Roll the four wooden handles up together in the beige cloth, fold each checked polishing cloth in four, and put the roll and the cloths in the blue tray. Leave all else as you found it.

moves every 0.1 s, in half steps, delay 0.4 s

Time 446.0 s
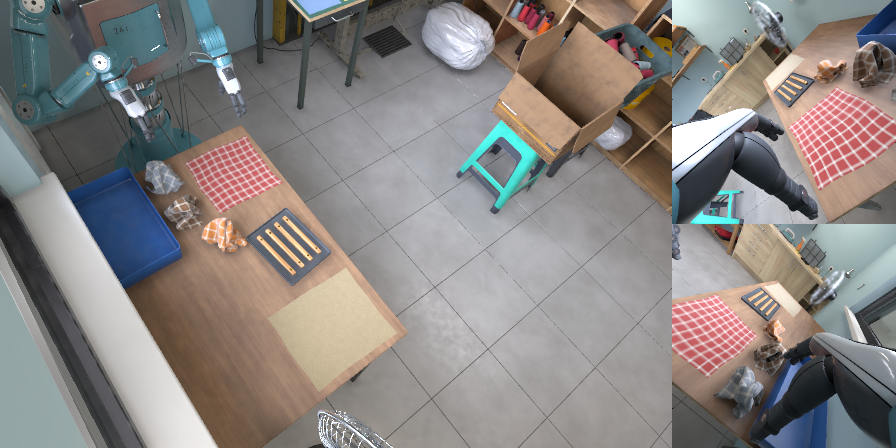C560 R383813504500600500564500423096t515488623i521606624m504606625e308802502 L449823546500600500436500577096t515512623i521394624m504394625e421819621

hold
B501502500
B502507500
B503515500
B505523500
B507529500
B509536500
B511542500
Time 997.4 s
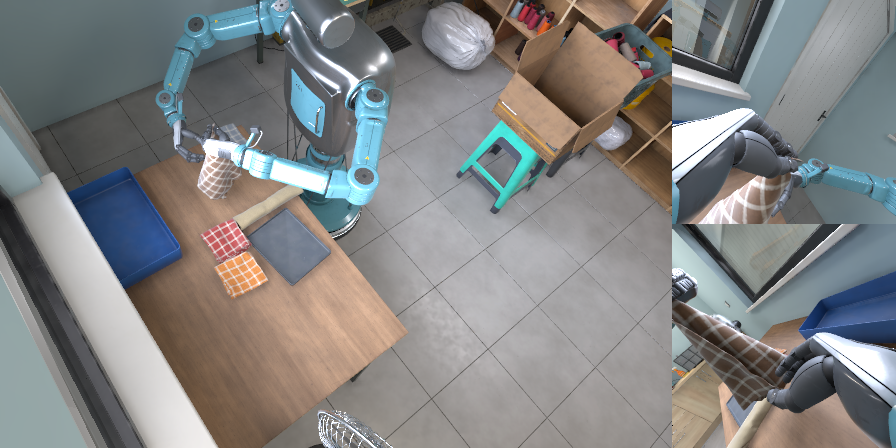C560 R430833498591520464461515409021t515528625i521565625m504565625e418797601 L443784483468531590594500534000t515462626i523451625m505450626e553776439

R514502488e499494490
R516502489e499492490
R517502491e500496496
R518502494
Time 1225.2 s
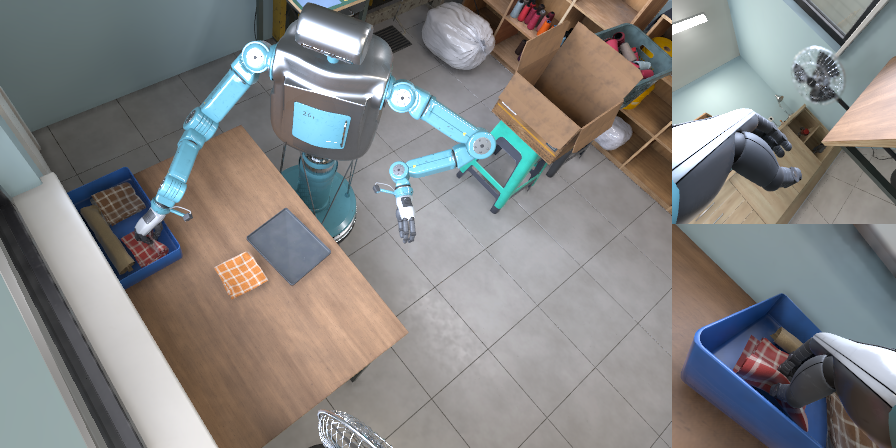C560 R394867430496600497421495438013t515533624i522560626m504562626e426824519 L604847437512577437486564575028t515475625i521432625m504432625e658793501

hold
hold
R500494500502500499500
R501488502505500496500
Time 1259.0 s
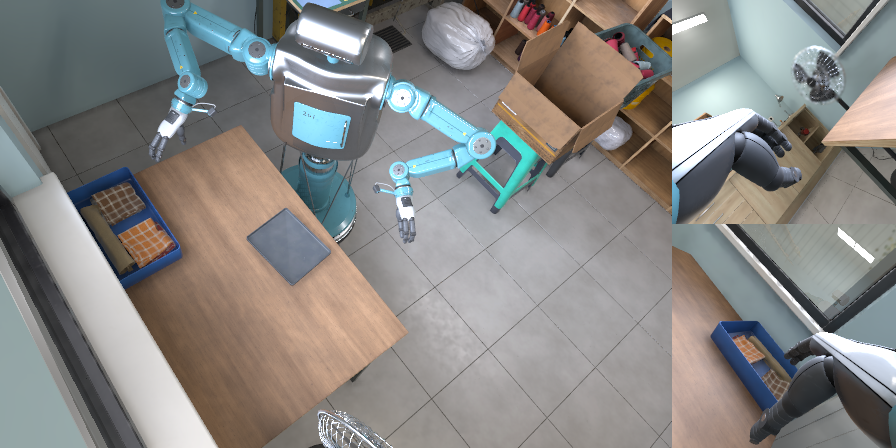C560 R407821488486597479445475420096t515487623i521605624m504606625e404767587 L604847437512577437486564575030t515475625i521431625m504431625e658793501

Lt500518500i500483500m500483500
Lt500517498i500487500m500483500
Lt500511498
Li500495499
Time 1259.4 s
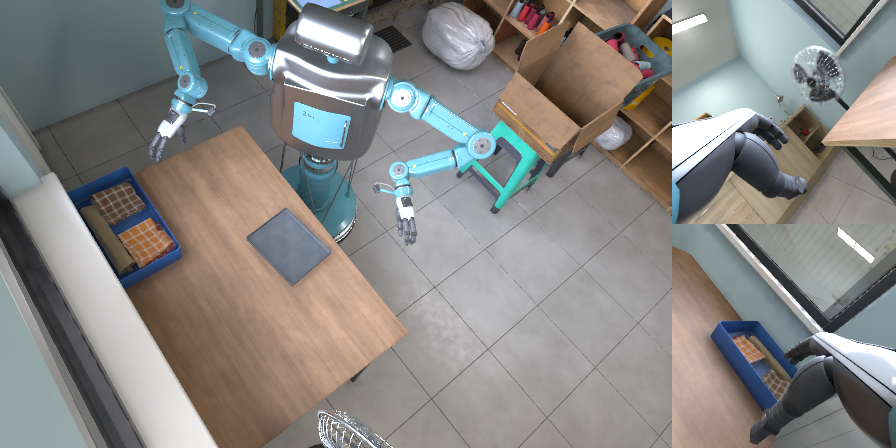C560 R407821488486597479445475420096t515487623i521605624m504606625e404767587 L604847437512577437486564575070t515495625i521410625m504410625e658793501

hold
hold
hold
hold
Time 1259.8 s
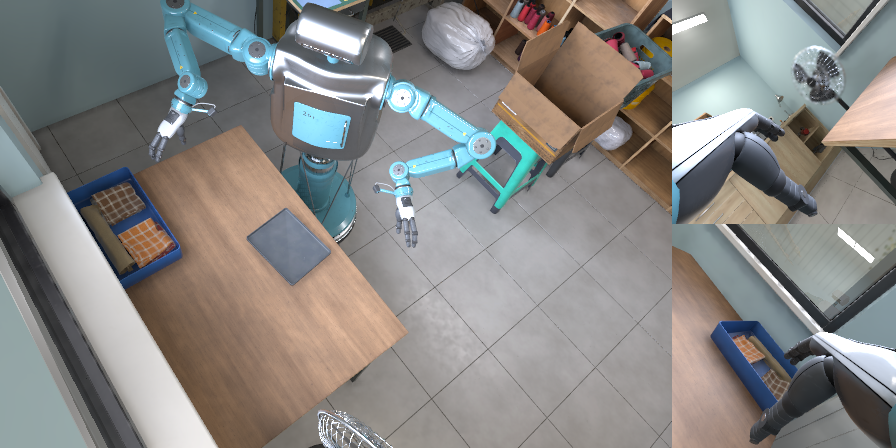C560 R407821488486597479445475420096t515487623i521605624m504606625e404767587 L604847437512577437486564575096t515512623i521396625m504394626e658793501

hold
hold
hold
hold
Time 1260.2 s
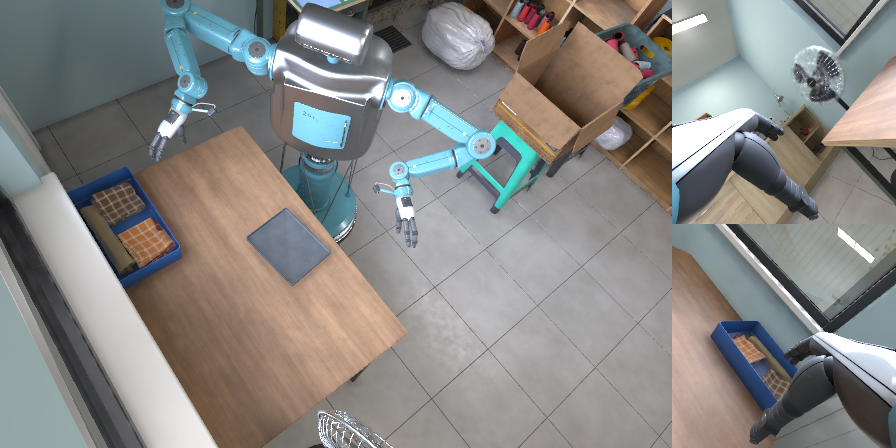C560 R407821488486597479445475420096t515487623i521605624m504606625e404767587 L604847437512577437486564575096t515512623i521395625m504394625e658793501

hold
hold
hold
hold
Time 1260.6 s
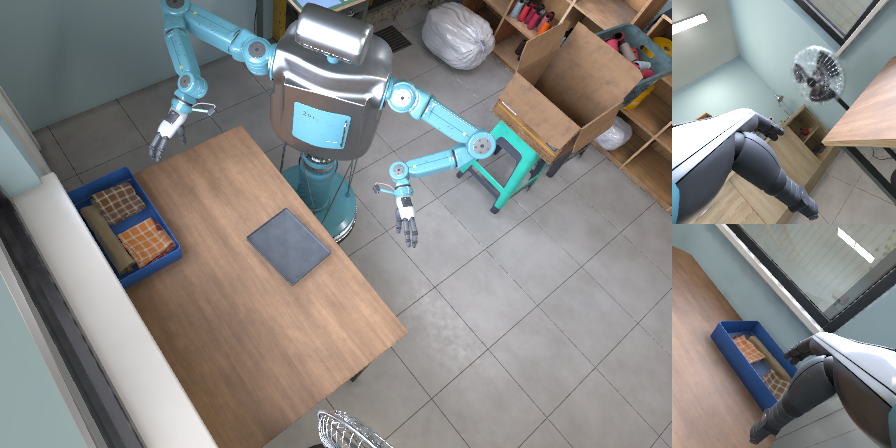C560 R407821488486597479445475420096t515487623i521605624m504606625e404767587 L604847437512577437486564575096t515512623i521395625m504394625e658793501

done
